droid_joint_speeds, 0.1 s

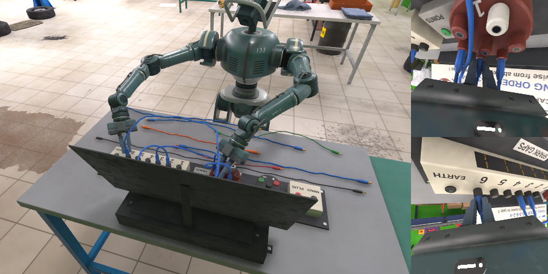R joints 80 51 -84 53 113 -48 -41, 682 -390 101, 59 36 -72, -52 85 0, 14. L joints 94 10 -111 56 88 -33 24, 713 6 113, 61 -35 -71, 50 87 0, 14. Torso joints 433. Base. Camera 1279 110 779, -73 -20 -65, -27 96 1

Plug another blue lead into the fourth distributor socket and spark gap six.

[-0.01, 0.00, 0.00, 0.00, 0.00, 0.01, -0.01, 1.00, 0.00, 0.00, -0.01, 0.00, -0.01, 0.01, 0.01, 1.00, 0.005, 0.000, 0.000, 0.00]
